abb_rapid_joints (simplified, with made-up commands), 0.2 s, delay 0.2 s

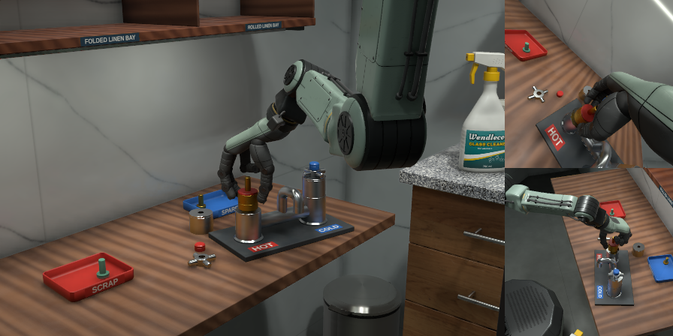R joints 49 4 95 26 -72 -48, 472 -295 113, 0 -1 -100, 100 -6 0, 46, tips 19 24 148, 31 89 150, 8 89 150, -13 48 80. Torso joints 817. Camera -122 720 517, 48 -83 -29, -87 -49 -1
MoveAbsJ [48.7,3.7,95.0,26.4,-72.4,-47.6], v10, fine, tool0;
g_MoveTo 46.1;
Set_thumb [19.2,23.6,148.5];
Set_index [30.6,89.1,149.8];
Set_middle [7.9,88.7,149.7];
Set_ring [-13.4,48.3,79.6];
Set_torso [817.3];

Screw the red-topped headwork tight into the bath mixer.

MoveAbsJ [51.6,14.0,81.6,36.6,-90.2,-80.9], v300, fine, tool0;
g_MoveTo 46.3;
Set_thumb [19.2,23.3,148.5];
Set_index [30.6,88.7,149.7];
Set_middle [7.9,88.9,149.7];
Set_ring [-13.3,48.3,79.8];
